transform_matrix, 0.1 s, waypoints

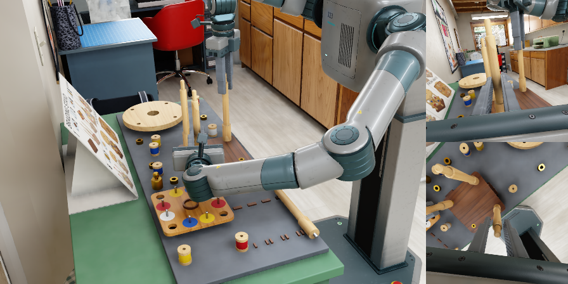R 496 -39 223, 0 -1 -100, -74 -67 0, 31. L 629 95 159, -26 -97 0, -97 26 0, 19. Base. Camera 917 1204 749, -25 -84 -48, -95 31 -5
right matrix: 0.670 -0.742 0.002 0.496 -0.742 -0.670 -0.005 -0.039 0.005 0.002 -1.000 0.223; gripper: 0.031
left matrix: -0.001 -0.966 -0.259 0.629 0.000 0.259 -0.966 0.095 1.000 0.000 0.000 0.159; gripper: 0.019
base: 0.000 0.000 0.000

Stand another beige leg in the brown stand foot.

right matrix: 1.000 0.025 0.005 0.496 0.025 -1.000 -0.003 -0.039 0.005 0.003 -1.000 0.222
left matrix: -0.003 -0.966 -0.259 0.629 0.001 0.259 -0.966 0.094 1.000 -0.003 0.001 0.160; gripper: 0.000
base: 0.001 0.000 0.001
